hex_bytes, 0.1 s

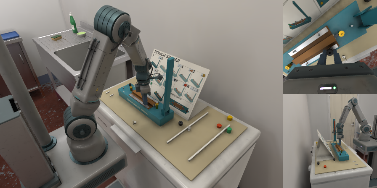R -21 667 862, 0 100 0, 19 0 -98, 22. Base. Camera 764, -4 58 81, 100 6 0

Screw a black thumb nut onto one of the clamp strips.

7FC7F78048037FAA90DFF800800800
